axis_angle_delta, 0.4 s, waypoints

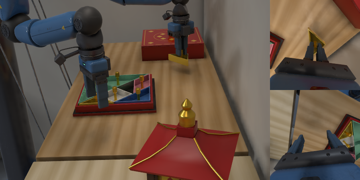R 320 -379 124, 0 0 -100, -52 86 0, 78. L 589 118 84, 0 0 -100, 89 46 0, 15. Base. Camera 511 -1350 573, -7 91 -40, 100 5 -7

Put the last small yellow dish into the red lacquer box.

right position: 0.0 0.0 0.0; rotation: 0.59 -0.73 0.34 0.1
left position: -4.5 -5.0 3.8; rotation: -0.01 0.00 1.00 30.0; gripper: 0.0
